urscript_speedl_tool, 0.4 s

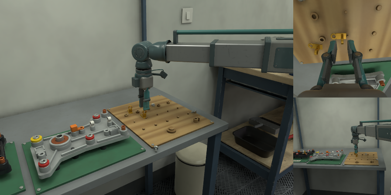R -16 406 891, 0 100 0, 49 0 -87, 23. Base. Camera 464, -1 38 92, 100 1 0

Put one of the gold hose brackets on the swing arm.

speedl(in_tool([0.002, 0.001, 0.046, 0.00, 0.00, 0.00]), a=5)
rq_move(194)
set_base([0.000, 0.000, 0.000])
